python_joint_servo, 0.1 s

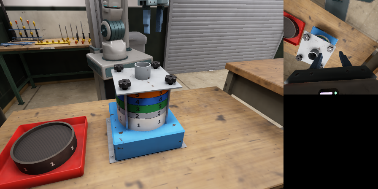R joints -9 5 -13 108 1 66 162, 469 -23 392, 0 0 -100, -24 97 -1, 56. Torso joints 546. Base. Camera 943 -386 461, -72 48 -50, 55 83 1
arm.servo_j([-0.154, 0.095, -0.222, 1.891, 0.019, 1.154, 2.822])
arm.gripper.move(0.056)
torso.move(0.546)
base.move(0.000, 0.000, 0.000)

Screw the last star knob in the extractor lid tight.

arm.servo_j([-0.161, 0.043, -0.220, 1.902, 0.003, 1.200, 2.840])
arm.gripper.move(0.070)
